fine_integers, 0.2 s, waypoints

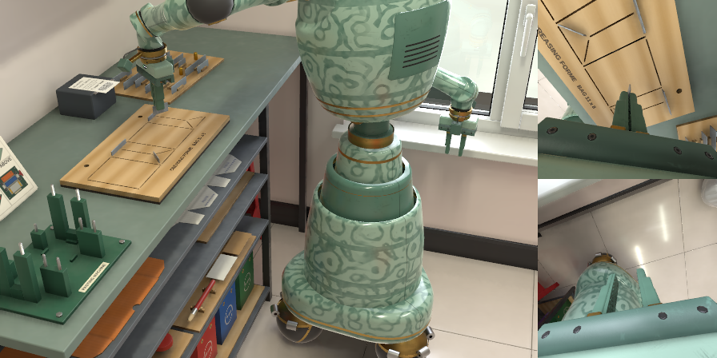R 3 -377 549, 1 1 -100, -87 -50 -1, 30. L 211 529 900, 1 -2 -100, 100 -4 1, 1. Base. Camera -1242 1246 1652, 69 -50 -52, -59 -80 -2
309,-37707,54912,-27076,15631,-12,3010,21068,52855,90028,22446,21626,-101,90,0,0,0

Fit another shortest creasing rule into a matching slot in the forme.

295,-37713,54894,-27076,15637,-3,3010,16281,55403,88878,23321,20765,-134,0,-4,-4,0
